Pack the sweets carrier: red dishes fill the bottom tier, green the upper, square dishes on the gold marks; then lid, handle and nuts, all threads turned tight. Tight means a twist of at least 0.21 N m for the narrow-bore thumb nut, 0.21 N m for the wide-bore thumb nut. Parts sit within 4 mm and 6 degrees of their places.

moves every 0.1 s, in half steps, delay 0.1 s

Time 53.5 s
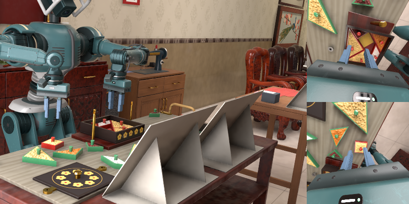C514 R415611620500600500400500506032e342545606 L474604661500600500418500558040e490556732

R497572538500508500500 L565482611
R499558516 L567496614
R501532504 L567502614
R500514500 L568504616e521502622
L568502616e511494621
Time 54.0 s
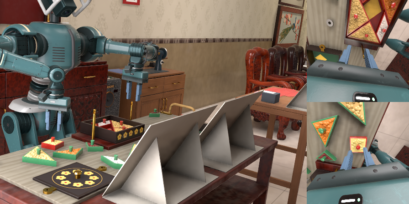C514 R414625627500600500401500511032e346549605 L491601690500600499418500557040e503554761

L567500614
L566502612
L567500610
L569502613
L567502614
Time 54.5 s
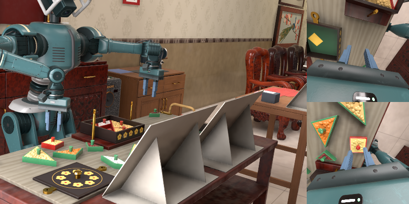C514 R414625627500600500401500511032e346549605 L511601724500600500418500558040e500554798

L565506611
L562514603
L552522581e471496557
L531528549
L513524522
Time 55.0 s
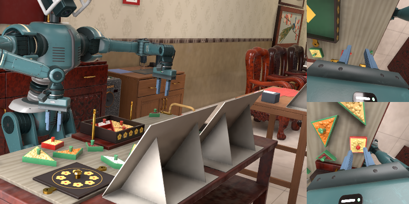C514 R414625627500600500401500511032e346549605 L525605748500600500418500558040e493554815

L504514509
hold
hold
L500500497
R500506500
R501516502
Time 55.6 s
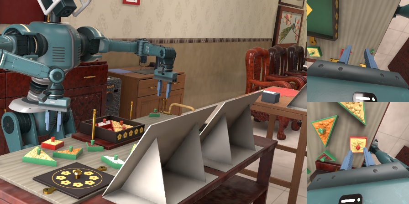C514 R414625627500600500401500511032e346549605 L526607749500600500418500558040e492554816

R501528502500498500500
R500538500
R500540500
R500534500
R500520500
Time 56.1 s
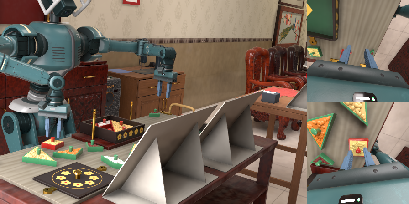C514 R414633627500600500401500510032e348551605 L526607749500600500418500557040e492554816

R500510500
hold
hold
R500498500502500499468
hold
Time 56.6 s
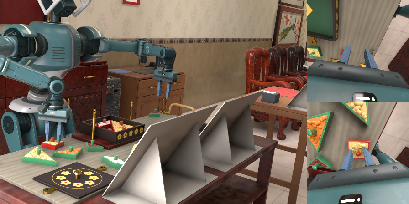C514 R415636627500600500401500510032e349552604 L526607749500600500418500557040e492554816

hold
hold
hold
hold
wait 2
R500482500
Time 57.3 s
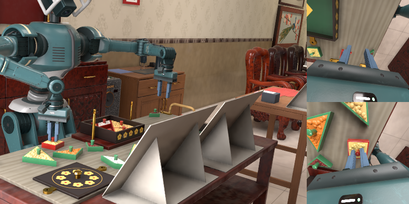C514 R414635627500600500401500510014e349552605 L526607749500600500418500557040e492554816

R500458500
R500420500
R498390501e480466506
R498372501e483462507
R502372503498498501500e492460506
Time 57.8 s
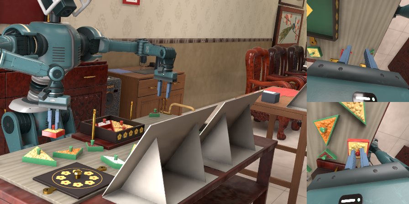C514 R415620627501600500401501510014e344548605 L526607749500600500418500557040e492554816

R520386518498492501500e522462500
R544408535500484503500e560456495
R572448557501476502500
R596478575500470500500
R603496582500468500500
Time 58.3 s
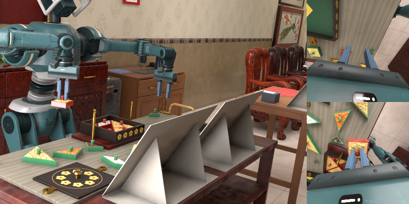C514 R426593636500600500400500496014e362535605 L526607749500600500418500557040e492554816

R604500583502466499500e636476524
R605500585502466499500e633480537
R604504583502466499500e628490547
R593524574502470499500
R576550560500476497500
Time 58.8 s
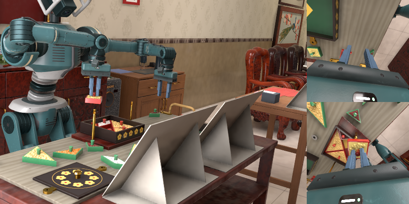C514 R452593656499600500405499469014e391531613 L526607749500600500418500557040e492554816

R547582536500486497500
R522604514499494498500
R506592501
R500560500
R499528498
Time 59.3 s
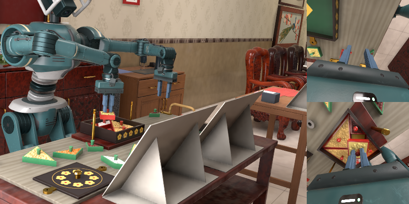C514 R463615665500600500409500458014e407543619 L526607749500600500418500558040e492554816

hold
hold
hold
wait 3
R502506499
R502516499
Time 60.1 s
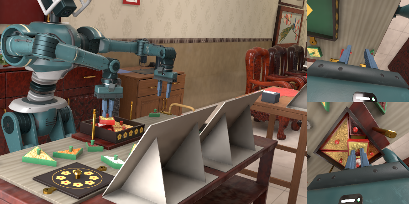C514 R463617665500600500409500458014e407543619 L526607749500600500418500557040e492554816

R500526500
R497530500
R499528498
R500524500
R500524500
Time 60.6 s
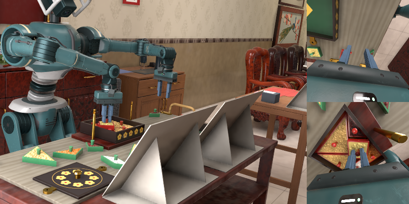C514 R462624665500600500409500458014e407548619 L526607749500600500418500557040e492554816

R500524500e504508502
R500522500e504508502
R500518500e500504500
R499510498
L500498500
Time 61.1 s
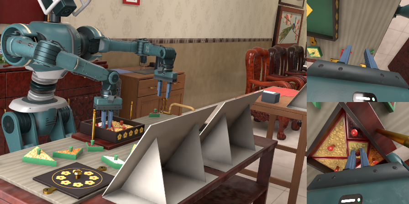C514 R462630665500600500409500458014e408550620 L526607749500600500418500557040e492554816

hold
hold
hold
R500500500502500499512
hold
hold
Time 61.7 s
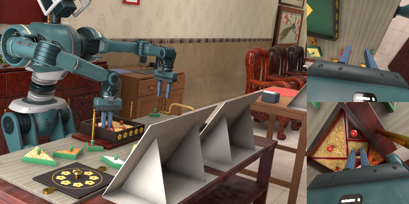C514 R462630664500600500409500458014e408549619 L526607749500600500418500557040e492555816

hold
R500492500 L508500504500498500492
R500476500 L520500511
R500448500 L541500520500496500500
R498416501 L568502535500492500500
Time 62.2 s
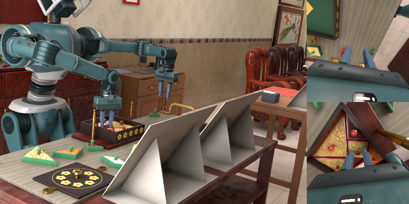C514 R462628664501600500409501458026e407548619 L527607750500600500418500557032e492555816

R495398493 L587510544500490500500
R489394484498502501500 L595526549500488500500e509502484
R474414459500504503514 L586546543499490498500e511506480
R454450430501508502500 L562570530499494498500
R438480407500514500500 L537574518500496497500
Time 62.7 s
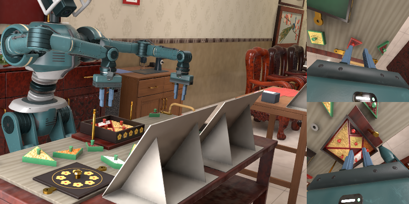C514 R460603660500600500409500459026e400536616 L548612761499600500413499549032e494555812

R434494398500516500500 L515556507
R434498398500514500500e397506467 L504532502
R434500398498514501500e398506476 L500514500500500500500
R432500396498514501500e401512484
R431502394501514502500e403516490
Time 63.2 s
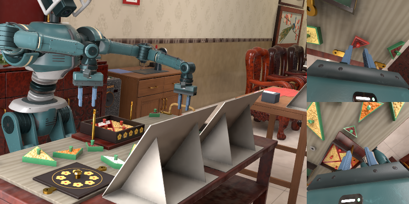C514 R440600631501600500404500473040e367538605 L553625764500600500412500548032e495560810

R432500396500514500500
R432500396498516501500
R435504399498514501500
R440512407500514500500
R455522429500510500500
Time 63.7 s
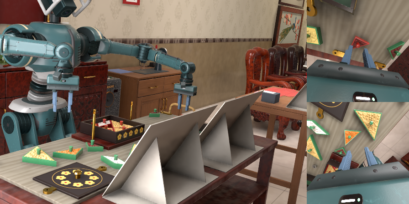C514 R422601604500600500401501485040e346544605 L553624764500600500412500548032e495559810

R473530458498506501500
R493526486
R499514496
R500502500500500500500
hold
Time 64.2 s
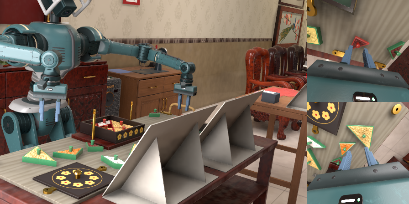C514 R417607596500600500401500489040e343546606 L553624764500600500412500548032e495559810

hold
hold
L500510500
L498522501500498500500
L498534501
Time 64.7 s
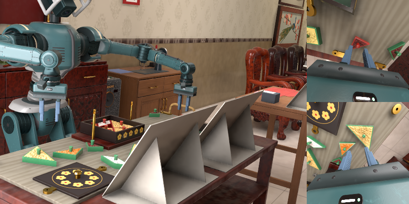C514 R417606596500600500401500489040e343546606 L553627764500600500412500547032e495560810

L500540500500498500500
L500538500
L500528500
hold
L500504500
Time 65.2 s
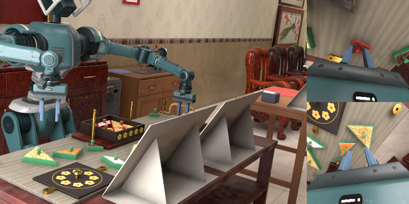C514 R417606596500600500401500489040e343546606 L553635764500600500412500547032e495563809

hold
L500500500500500500468
hold
hold
hold
hold
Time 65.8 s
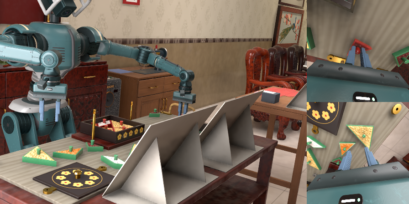C514 R417606596500600500401500489040e343546606 L553635764500600500412500547015e495563809

hold
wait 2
L500482500
L500460500
L500424500
L497396500e500464510
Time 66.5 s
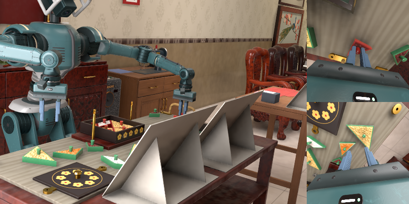C514 R417606596500600500401500489040e343546606 L553631764500600500412500547014e495562809

L493380493500498500500e498456511
L480382482500494500500
L458396464501488502500
L437418441501482502500
L420452424501476502500
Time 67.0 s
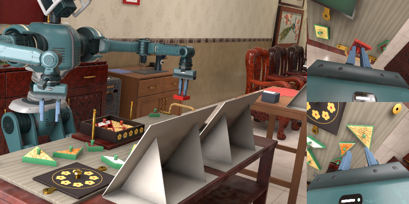C514 R417606596500600500401500489040e343546606 L548602760500600500409500542014e495553812

L410480416500474500500
L406496414500472500500
L404500411500472503500e515500463
L406502410500472503500e519496450
L407502411498472501500e520494445
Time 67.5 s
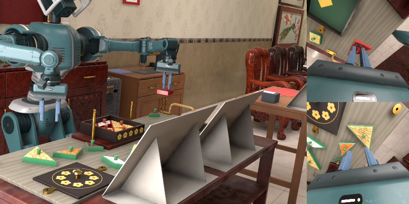C514 R417606596500600500401500489040e343546606 L525595737500600500402500519014e498552806

L405502413498472501500
L405500413500472500500
L407500411501472502500
L407500411500472503500
L407500411498472501500
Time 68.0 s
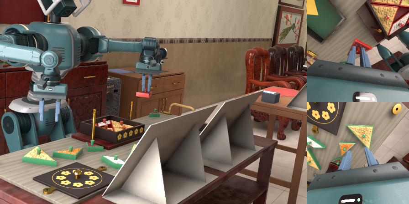C514 R417606596500600500401500489040e343546606 L500595713500600501400500494014e503551787

L408502413500472500500e501494400
L408506413500472500500e493490395
L409514415498472501500
L416540422498474501500
L430568434498478501500
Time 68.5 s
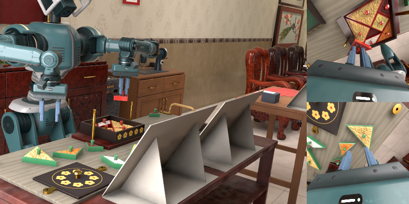C514 R417607596500600500401500489040e343546606 L475596689500600500405500469014e502550759

L455592456498486501500
L476602476498492501500
L492584491
L497554500
L500526500
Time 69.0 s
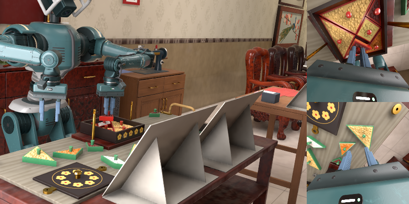C514 R417606596500600500401500489040e343546606 L464619679500600500410500457014e497562746

hold
hold
hold
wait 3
L500504500
L499510498
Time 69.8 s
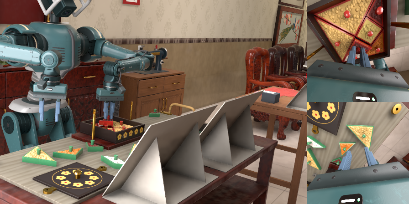C514 R417606596500600500401500489040e343546606 L464622679500600500410500457014e497564746

L499516498
L500518500e499502498
L501520502
L501522502
L501522502500498500500
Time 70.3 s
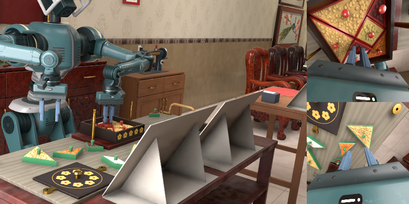C514 R417606596500600500401500489040e343546606 L464627679500600500409500457014e497566746

L501516502
L500508500
hold
L502502499
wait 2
L500502500500500500512
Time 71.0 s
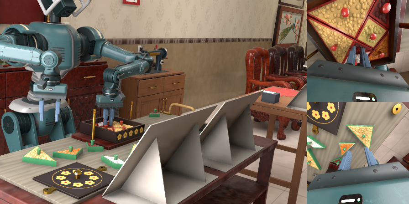C514 R417606596500600500401500489040e343546606 L464629679500600500410500457014e497567746

hold
hold
hold
L500490500
L500472500
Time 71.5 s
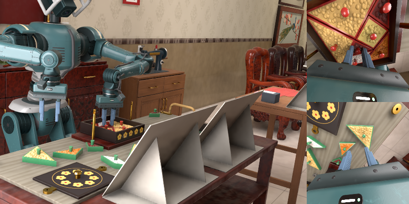C514 R417606596500600500401500489040e343546606 L464630679500600500410500457026e497567746

L504440502500502500500
L509408506500504500500
L527392515500512500504
L555398530502522499500e520440542
L580422544502532499500
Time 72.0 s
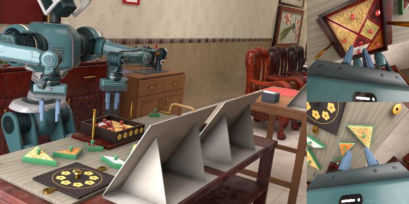C514 R417607596500600500401500489040e343546606 L469608681500600500407500463030e499558748

L599456555500542500500
L611482562500546500500
L615494564500546500500
L615498564500548500500
L617500563502550499500e503496571
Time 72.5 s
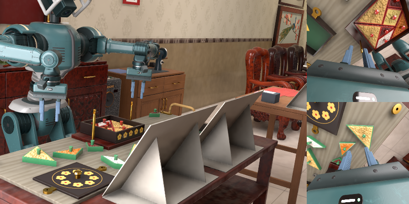C514 R417606596500600500401500489040e343546606 L496599697499600499400499501030e504552769

L617504563502550499500e500494559
L617504563500548500500e497496548
L610520560499546498500
L602546556500544497500
L582576545502536499500
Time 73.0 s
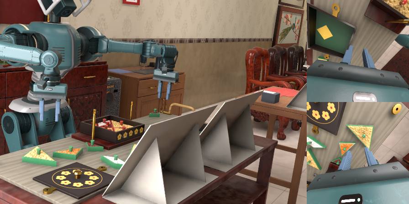C514 R417606596500600500401500489040e343545606 L527603714499600500410500544030e503552784

L554600528500522500500
L527600515499512498500
L511574505
R500500500 L502540499
L498518497
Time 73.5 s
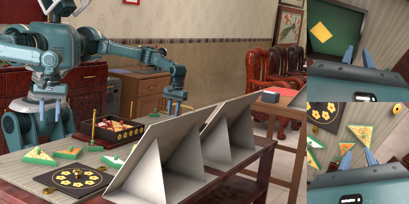C514 R417606596500600500401500489040e343545606 L537625720499600500418500557030e502562786

L499504498
hold
hold
hold
L500514500e500498500
L500528500500502500500
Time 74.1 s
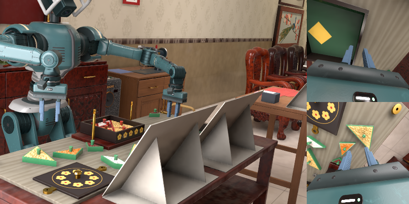C514 R417607596500600500401500489040e343546606 L537626720500600500417500557030e502562786

L500540500
L500544500
L500540500
L499532498
L499518498
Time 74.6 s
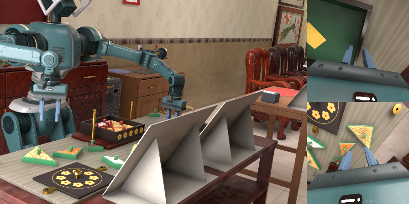C514 R417606596500600500401500489040e343546606 L537636720500600500418500557030e502565785

hold
hold
L501498502500500500470
hold
hold
L500500500
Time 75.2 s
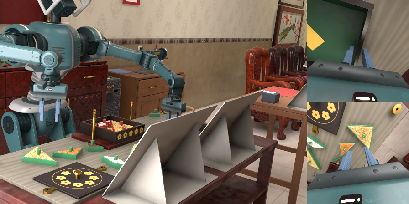C514 R417607596500600500401500489040e343546606 L537637720500600500418500557021e502566784

hold
hold
hold
hold
L500482500
L500456500
